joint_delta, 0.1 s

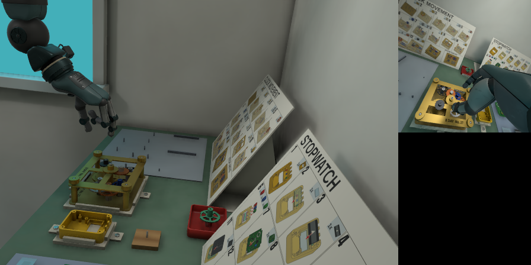R joints 34 41 136 -39 22, 441 -221 960, 22 13 -97, 62 -78 3, 28, tips 15 17 125, 15 76 125, 6 44 75. Torso joints 792. Base. Camera 257 -950 1230, 49 80 -33, 87 -49 10

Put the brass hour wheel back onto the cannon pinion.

R495457538508445501t500500500i500500500m500500499 B500500500
